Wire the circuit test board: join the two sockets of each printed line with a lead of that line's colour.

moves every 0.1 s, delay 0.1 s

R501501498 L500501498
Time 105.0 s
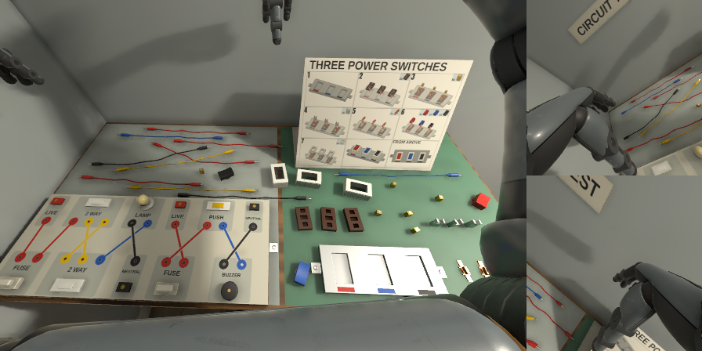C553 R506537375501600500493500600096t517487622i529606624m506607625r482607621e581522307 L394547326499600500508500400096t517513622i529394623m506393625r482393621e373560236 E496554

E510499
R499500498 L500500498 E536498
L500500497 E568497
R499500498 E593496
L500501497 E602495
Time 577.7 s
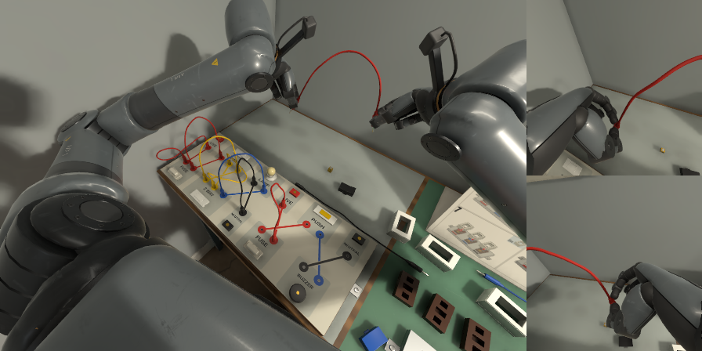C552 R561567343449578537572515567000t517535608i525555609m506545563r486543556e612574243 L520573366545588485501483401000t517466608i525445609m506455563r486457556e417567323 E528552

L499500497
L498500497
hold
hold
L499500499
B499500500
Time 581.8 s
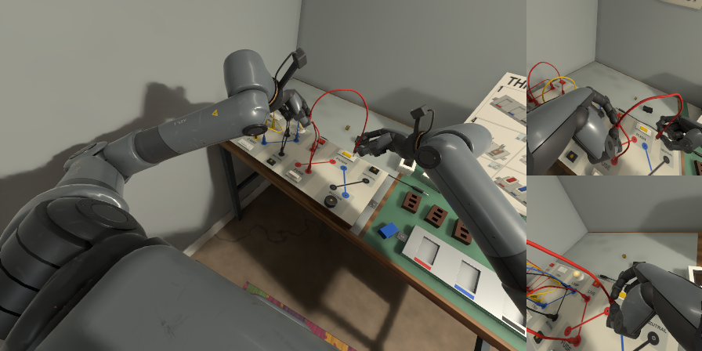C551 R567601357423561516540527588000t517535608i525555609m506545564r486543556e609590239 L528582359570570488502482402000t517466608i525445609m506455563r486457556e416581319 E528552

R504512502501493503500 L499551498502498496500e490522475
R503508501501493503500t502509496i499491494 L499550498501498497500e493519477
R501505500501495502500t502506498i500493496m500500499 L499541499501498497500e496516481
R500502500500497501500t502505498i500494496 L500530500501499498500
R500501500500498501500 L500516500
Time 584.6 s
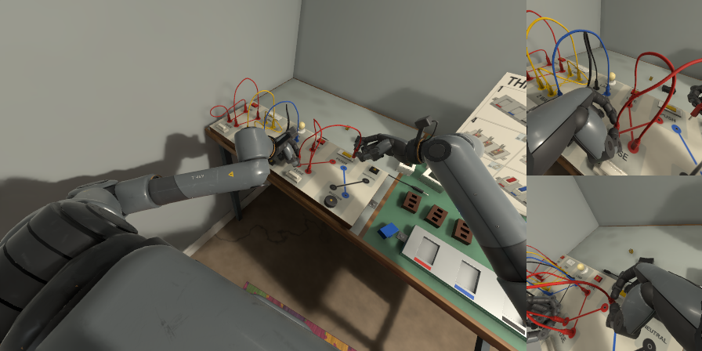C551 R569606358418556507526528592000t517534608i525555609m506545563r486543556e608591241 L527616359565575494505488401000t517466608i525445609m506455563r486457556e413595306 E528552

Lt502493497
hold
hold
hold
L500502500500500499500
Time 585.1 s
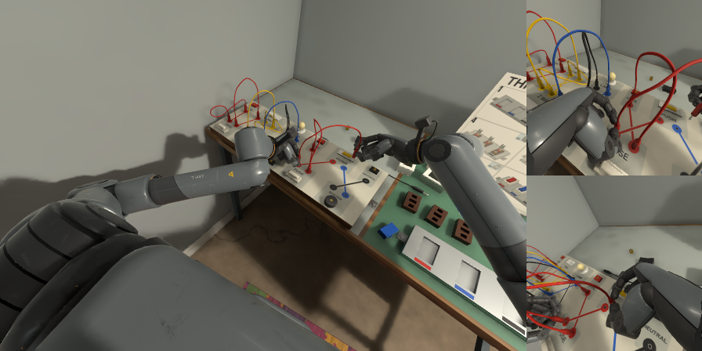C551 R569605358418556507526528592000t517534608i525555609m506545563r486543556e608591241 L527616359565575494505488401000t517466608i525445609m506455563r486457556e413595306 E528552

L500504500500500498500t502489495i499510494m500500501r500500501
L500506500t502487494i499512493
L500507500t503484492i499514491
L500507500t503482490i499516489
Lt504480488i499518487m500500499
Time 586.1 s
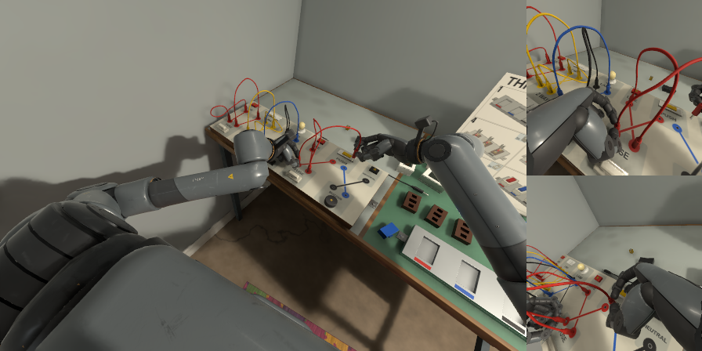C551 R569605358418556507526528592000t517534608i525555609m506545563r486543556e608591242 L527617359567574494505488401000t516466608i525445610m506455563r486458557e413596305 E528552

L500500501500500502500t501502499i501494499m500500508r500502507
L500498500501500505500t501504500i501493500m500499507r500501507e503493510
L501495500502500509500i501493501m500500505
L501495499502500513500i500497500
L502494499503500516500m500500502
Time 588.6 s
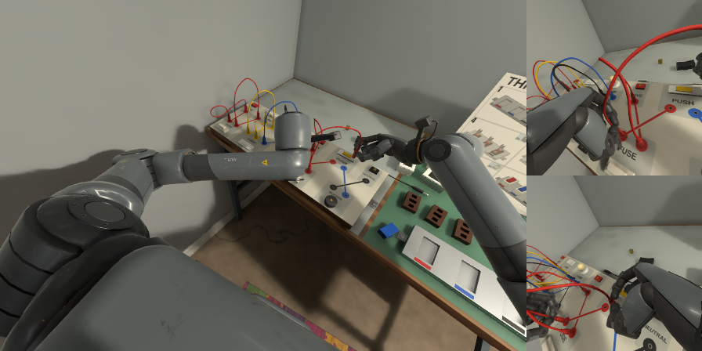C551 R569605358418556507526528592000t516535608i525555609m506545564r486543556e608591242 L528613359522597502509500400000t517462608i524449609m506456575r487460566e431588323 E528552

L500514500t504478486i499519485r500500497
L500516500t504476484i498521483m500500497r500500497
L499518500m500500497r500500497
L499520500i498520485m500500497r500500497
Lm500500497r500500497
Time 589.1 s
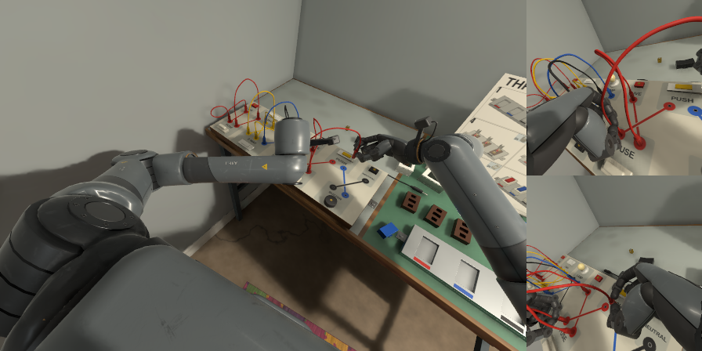C551 R569606358418556507526527592000t516535608i525555609m506545564r486543556e608591242 L528615359523597503509501400000t517462606i524451606m506456571r487460562e430589323 E528552

Lm500500497r500500497
Lm500500497
Lm500500497r500499498
L499517501m500500497r500499498
hold
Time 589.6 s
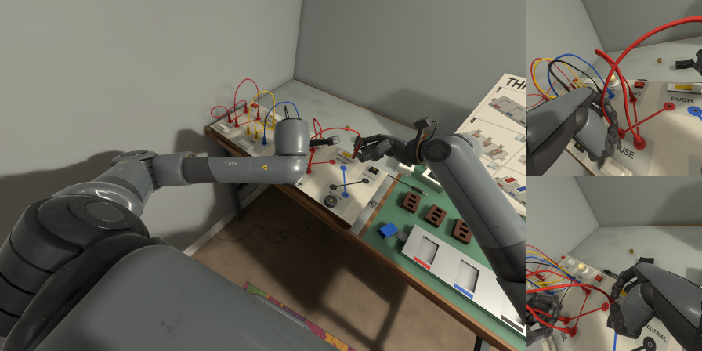C551 R569605358418556507526527592000t516535608i525555609m506545564r486543556e608591242 L528615359523597503509501400000t517462606i524451606m506456566r487459558e430589323 E528552

Lm500499498r500499499
hold
Lr500499499
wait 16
Rt503505498
hold
hold
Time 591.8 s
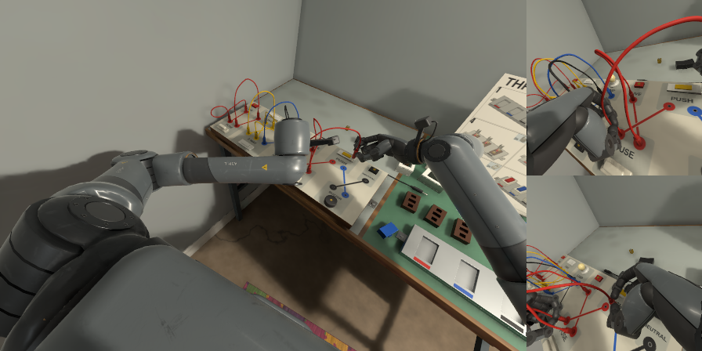C551 R569605358418556507526527592000t517535608i525555609m506545564r486543556e608591242 L528615359523597503509501400000t517462606i524451606m506455563r486457556e430589324 E528552

hold
hold
L499508501
L499499501t503481490i499514490m500501502r500500502
L497488502497501500500t501495497i500500498m500501506r500501505
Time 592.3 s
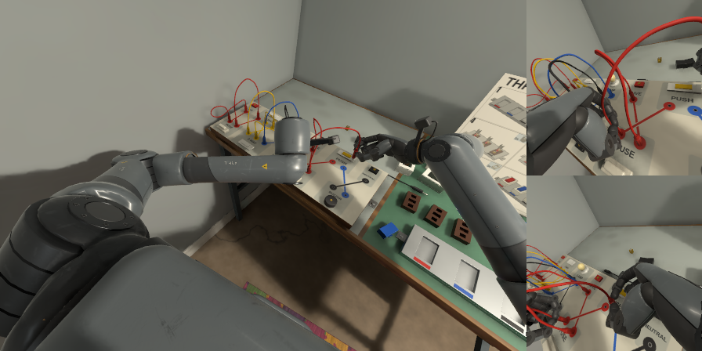C551 R569605358418556507526527592000t518534608i525555609m506545564r486543556e608591242 L528615359522597502509500400000t517461607i524451607m506455563r486457556e430589323 E528552

L494475503497501498500t500508500i501488501m500500508r500500507
L491460505496501497500t500511500i501485501m500500506r500502507e495483508
R499499498 L490453507494502496500t500512500i501486501m500500506r500502506
R499498499500502499500 L493455511493503496500t500506501i501494501
R499495501499504499500 L496456517492503496500t500501500i500499500
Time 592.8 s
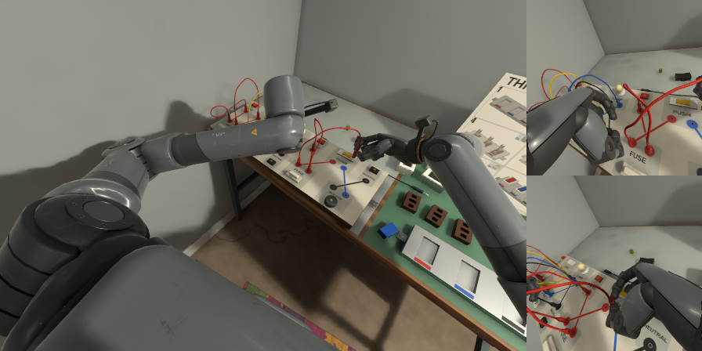C551 R569605358418556507527528592000t518534608i525555609m506545564r486543556e608591242 L524597361527596493506491401011t517472607i526435609m506456574r487460566e429583326 E528552

R498493501499505499500 L498459522491503495500i500501500
R496492501500506499500e504495499 L501462526491504494500t500499500
R493492502500507498500 L505468533490505493500
R492492503500508498500 L509476540489505492500
R490493505501509498500 L512491544488505491500
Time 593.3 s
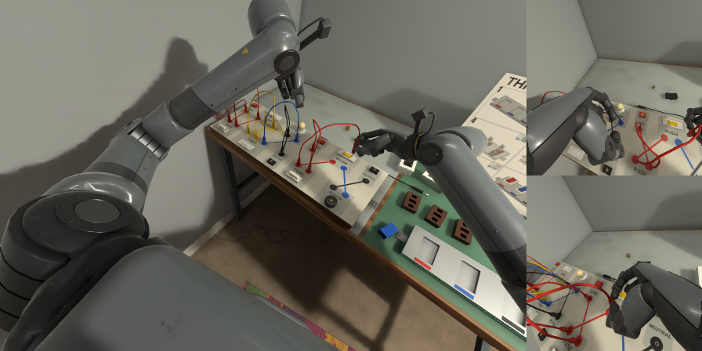C551 R566600359421559516538527588000t518534608i525555609m506545564r486543556e609589241 L525576375536589473496473404010t517472608i526435609m506456575r487460567e435576331 E528552

R488495505501509498500 L514504545488506491500
R487497505501508498500 L514516543488506490500
R488500504502508498500 L513527539488506490500
R489503503502508499500 L512537535489505490500
R490506503502508499500 L510543529490505491500
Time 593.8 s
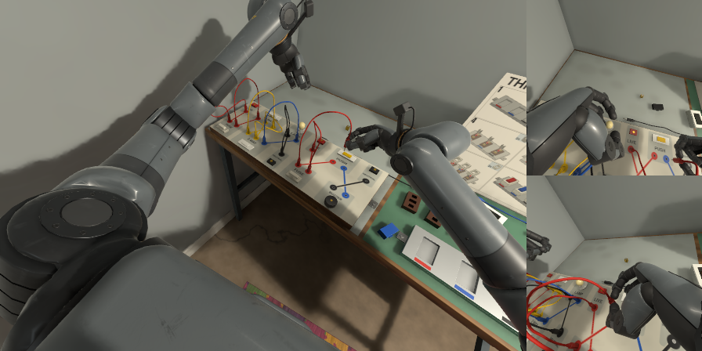C551 R560598361426561530552524582000t518534608i525555609m506545564r486543556e607592242 L533581397546572448478453415010t517472608i526435609m506456575r487460567e450571336 E528552

R491511502503508498500 L508548522490506491500
R492514502503508498500 L506548516490506491500
R495519501503507499500 L502536509493504494500
R497521500504507499500 L500521503497502497500
R498515499 L499510500
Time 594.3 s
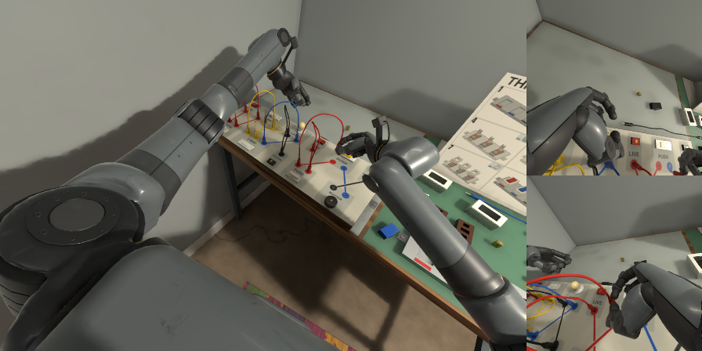C551 R557605363433561543564518574000t518534608i525555609m506545564r486543556e601599240 L536602405549554432462443427010t517472608i526435609m506456575r487460567e466568336 E528552

Rt500505498
hold
R500502500
hold
R500501500
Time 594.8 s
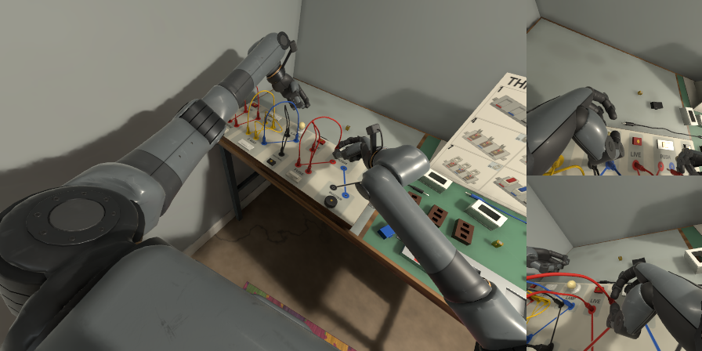C551 R556608363434560545566517573000t517535608i525555609m506545564r486543556e599601239 L536603405549554432462443427010t517472608i526435609m506456575r487460567e466568336 E528552

L500501500
hold
R500500500500501500500
hold
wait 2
R500507501t501506497i499494496
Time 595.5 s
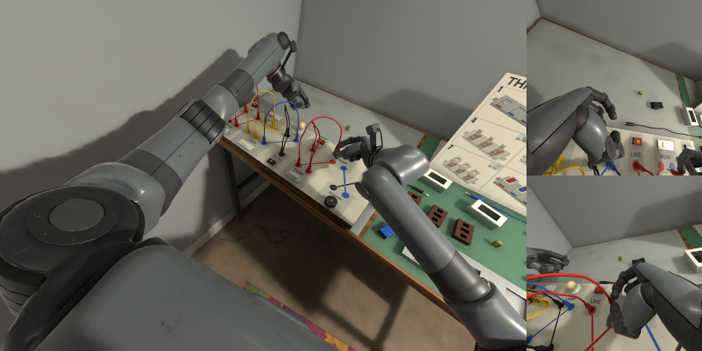C551 R556607363435560546567517573000t517535608i525555609m506545564r486543556e599602239 L536603405549554432462443427010t517472608i526435609m506456575r487460567e467568336 E528552

R499512501
R500512500499500501500
R501510499
R501508498500500500500
R501506498t502507497e504498498
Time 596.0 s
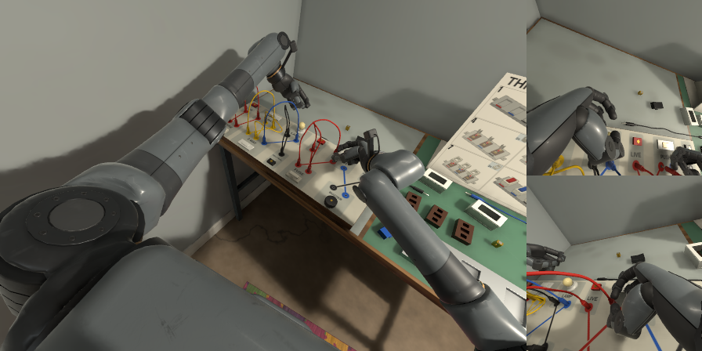C551 R557612363434560545566518572000t516535608i525555609m506545564r486543556e598603238 L536603405549554432462443427010t517472608i526435609m506456575r487460567e467568336 E528552

R501504498e504497499
R501503499499500498500
R502502499496500494500
R502501499494500490500
R501501499493500488500
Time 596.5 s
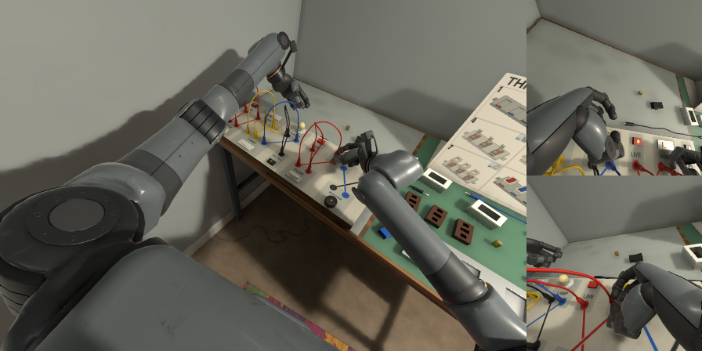C551 R557613362438566543568516572000t516535608i525556609m506545564r486543556e599602239 L536603405549554432462443427010t517472608i526435609m506456575r487460567e467568337 E528552

R501500499493499489500
R501500500495499493500
hold
hold
R500503500501500501500t502508496i499493496
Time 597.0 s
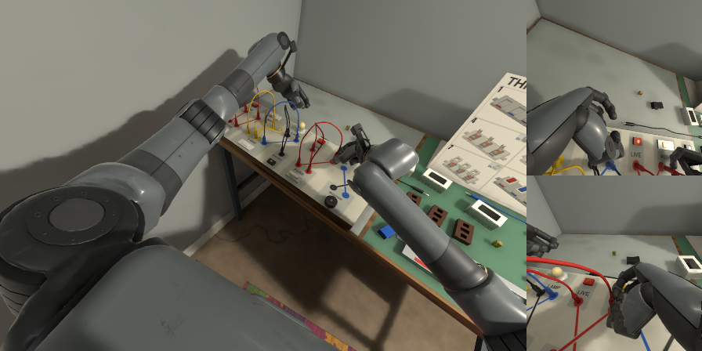C551 R558614362447577537569513571000t517535608i525555608m506545564r486543556e600598244 L536603405549554432462443427010t517472608i526435609m506456575r487460567e467568336 E528552

R499505500502500503500t502512495i499490494
R499506500t503514494i499488493
R500507500t503516492i499486491
R500507500t504519489i499484489
Rt505522487i499483488
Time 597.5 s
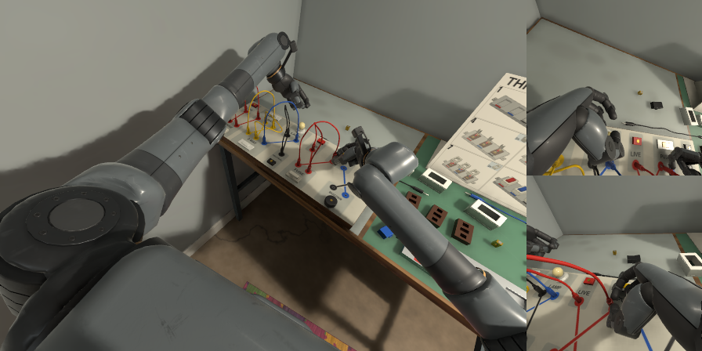C551 R558615362445574538569514572000t517538607i524551606m506545564r486543556e600599243 L536603405549554432462443427010t517472608i526435609m506456575r487460567e467568337 E528552

Rt504516491i499486490
Ri499485490r500500501
Rt505516491i499484489
Rt505517490i499483488
Rt506518489i499483487
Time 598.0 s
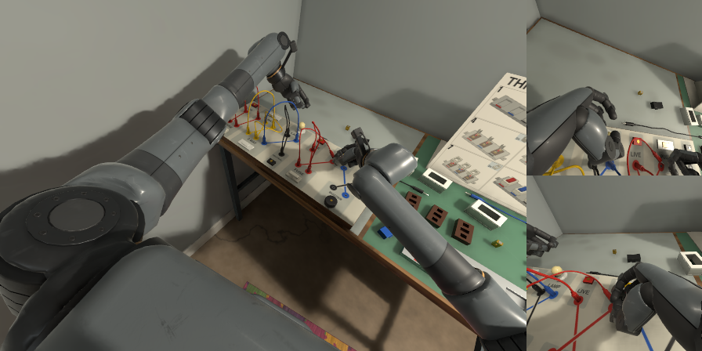C551 R558615362445575538569514571000t515543605i524549607m506545564r486543557e600599243 L536603405549554432462443427010t517472608i526435609m506456575r487460567e467568337 E528552

Rt507519488i499483486
Rt505511494i499490493m500500499r500501499
Rt504506498i500495498m500501497r500501498
Rt503497502i500504502r500501498
Rt503496502i500505502m500499502r500499501
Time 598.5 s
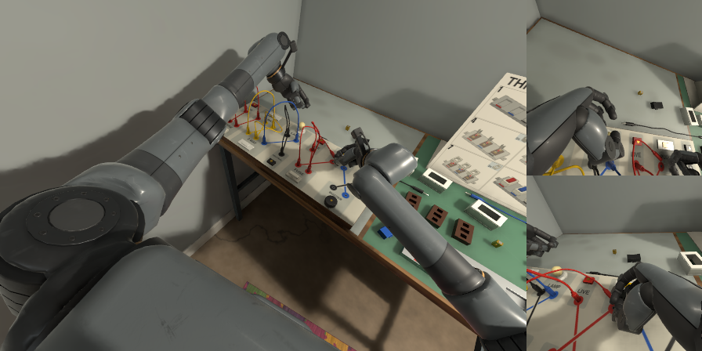C551 R558615362445574538569514571000t513544605i524547607m506546562r486544556e600599243 L536603405549554432462443427010t517472608i526435609m506456575r487460567e467568336 E528552

Rm500498506r500498504
Rt502500500i500501500m500498506r500498505
Rm500499504 L500500500501501500500
Rm500500502 L501500499502501500500
hold
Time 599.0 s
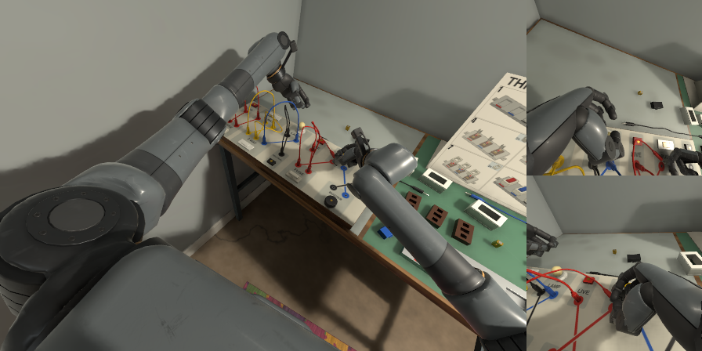C551 R558615362445574538569514571000t515541606i524551608m506544568r487541560e600599243 L536603405548555432461444427010t517472608i526435609m506456575r487460567e467568336 E528552

hold
hold
L501500499504502501500
L503498498508503502500
L506498495511504503500
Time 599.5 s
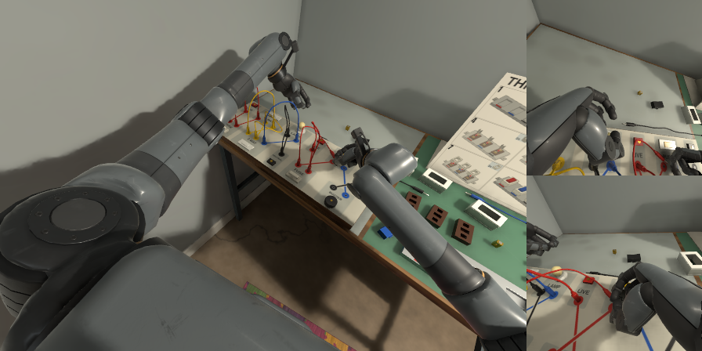C551 R558615362445574538569514571000t515541606i524551608m506544568r487541561e600599242 L536603404546559434460447425010t517472608i526435609m506456575r487460567e465569336 E528552

L509498491513505503500
L513499487514506503500
L514502484515506503500
L515504482515506504500
L515506480514506504500
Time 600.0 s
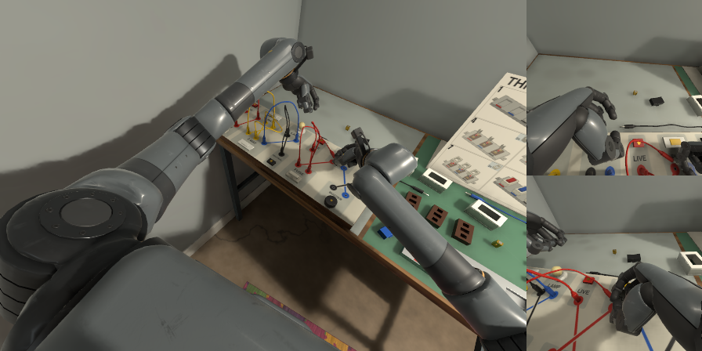C551 R558615362445574538569514571000t515541606i524551608m506544568r487541561e599599243 L542603399536577448455465418010t517472608i526435609m506456575r487460567e460576334 E528552

L514507479514506503500
L512509479514506503500
L510511480514506504500
L509512482514506504500
L506512485514506504500
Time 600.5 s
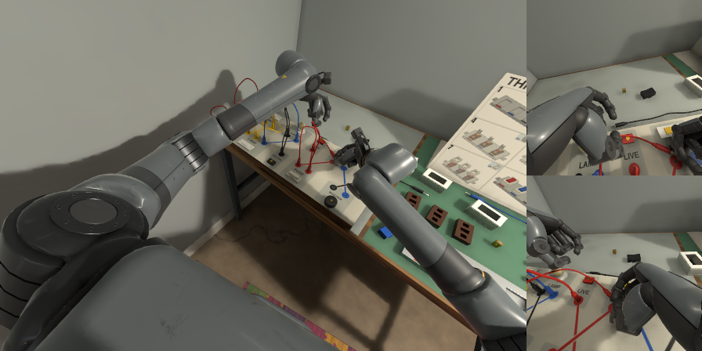C551 R558615362445574538569514571000t515541606i524551608m506544568r487541561e600599243 L549607389525591468447485416010t517472608i526435609m506456575r487460567e455584331 E528552

L503511490514505503500
L501510495512505503500
L499508498509504503500
L499504500505502501500
hold
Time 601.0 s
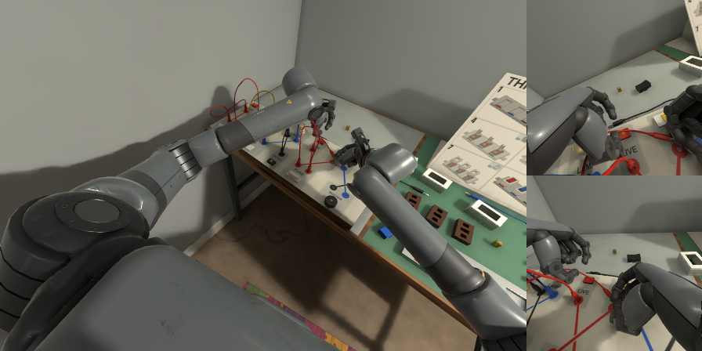C551 R558615362445574538569514571000t515541606i524551608m506544568r487541561e600599243 L549612386517598487440499420010t517472608i526435609m506456575r487460567e451587329 E528552

L500501500500500500500
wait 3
L498505502
L497509505
L496511506
L496510505
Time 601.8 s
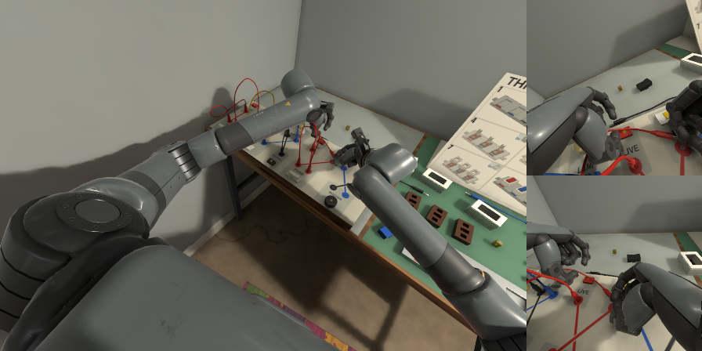C551 R558615362445574538569514571000t515541606i524551608m506544568r487541561e600599243 L549613387517598487440500420010t517472608i526435609m506456575r487460567e450588328 E528552

L496508504
L497505503
L499503502
hold
hold
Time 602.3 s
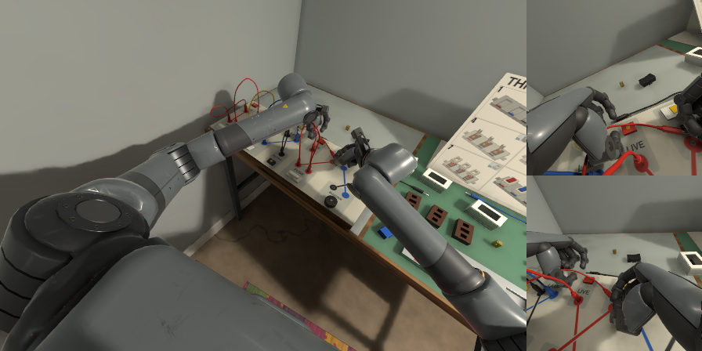C551 R558615362445574538569514571000t515541606i524551608m506544568r487541561e600599243 L547617389517598487440500420010t517472608i526435609m506456575r487460567e449589328 E528552

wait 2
Lt500498500i500503500
Lt500496500i500505500
hold
Li500505500
Lt500498500i500505500
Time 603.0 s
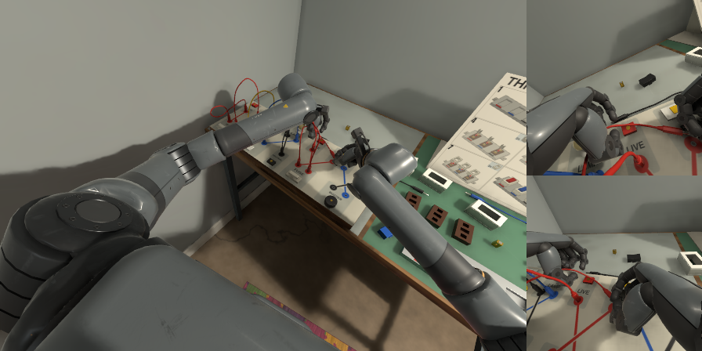C551 R558615362445574538569514571000t515541606i524551608m506544568r487541561e600599243 L547617389517598487440500420005t517469608i525439609m506456575r487460567e450589328 E528552

Lt500498500i500505500
Lt500497500i500505500
Lt500496500i500505500
Lt500496500i500505500
Lt500496500i500505499
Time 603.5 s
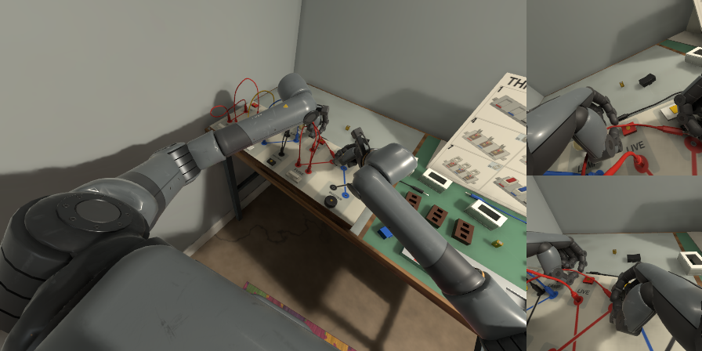C551 R558615362445574538569514571000t515541606i524551608m506544568r487541561e600599243 L547617389517598487440500420000t518465608i524447609m506456575r487460567e450589328 E528552

Lt500496500i500505499
Lt500495499
Lt500499499i500501499
Lt501495497i500505496m500500499r500499499
Lt501492496i499507495m500500497r500500497
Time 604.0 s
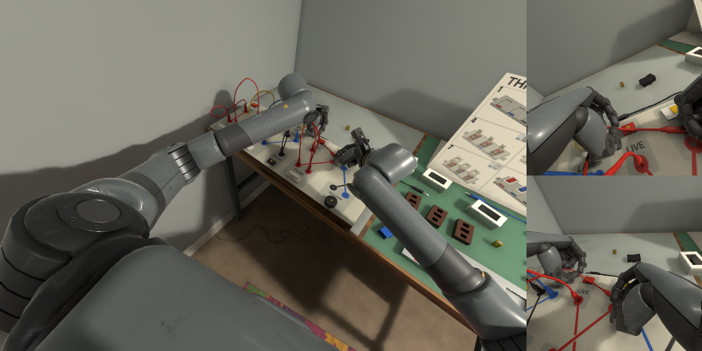C551 R558615362445574538569514571000t515541606i524551608m506544568r487541561e600599243 L547617389517598487440500420000t517463609i524450610m506456575r487460567e450589328 E528552

Lt501490495i499509494
Lm500500497r500500497
Lm500500497r500500497
Lm500500497r500500497
Lm500500497r500500497
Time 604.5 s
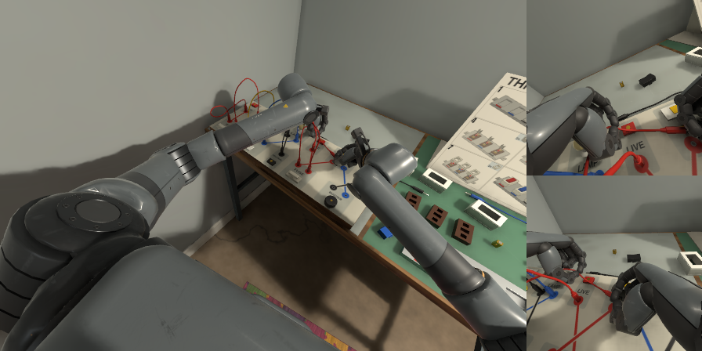C551 R558615362445574538569514571000t515541606i524551608m506544568r487541561e600599243 L547617389517598487440500420000t517463608i524450609m506456571r487460563e450589328 E528552

Lm500500497r500500497
Lm500500497
Lm500500497r500499498
Lm500500497r500499498
Lm500500497
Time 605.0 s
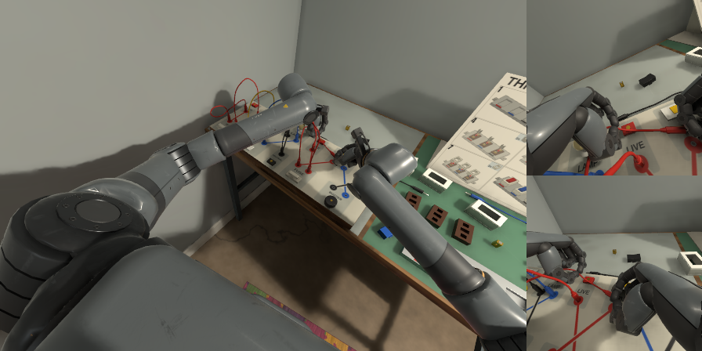C551 R558615362445574538569514571000t515541606i524551608m506544568r487541561e600599243 L547617389517598487440500420000t517463608i524450609m506455566r487460559e450589328 E528552

Lr500499499
hold
Rt501500500r500500501 Lr500499499
R501498499500500499500t501496500i500504501m500500502r500499502 L500498499r500499499
R503494497500501498500t501490501i501511502m500500505r500499504 L500495499499500500500
R505492496500502498500t500486502i501514501m500500506r500499505 L500490499499500499500
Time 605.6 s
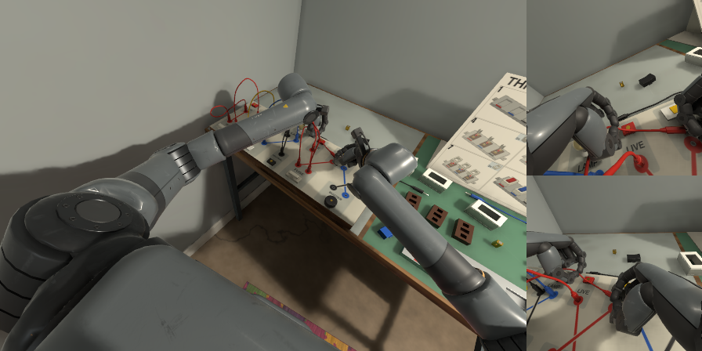C551 R558615362446575538569513571000t515540607i524552608m506544569r487541562e600599242 L547616389517598487440500420000t517463608i524450609m506455563r486458556e449589328 E528552

R507492496499503497500t500489501 L500486498498500498500
R509492496498503496500 L500481497497500498500
R511492497497503496500 L500478497497500498500
R512493498497503497500t501500500 L501475497497500497500
R512494499498503497500i500499500 L500474497497500497500e500488507
